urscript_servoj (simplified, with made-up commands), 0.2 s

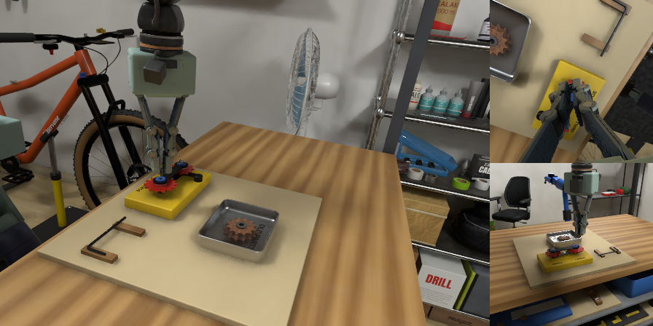R joints 7 27 20 94 -10 62 -115, 533 66 118, 0 0 -100, -76 -65 0, 6. Torso joints 323. Base. Camera 825 -412 372, -26 88 -41, 94 33 10
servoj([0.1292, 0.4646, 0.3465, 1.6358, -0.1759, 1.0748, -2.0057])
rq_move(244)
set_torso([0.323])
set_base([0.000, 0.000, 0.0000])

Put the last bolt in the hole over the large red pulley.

servoj([0.1865, 0.4535, 0.4473, 1.6744, -0.2213, 1.0661, -2.3891])
rq_move(255)
set_base([0.000, 0.000, -0.0001])
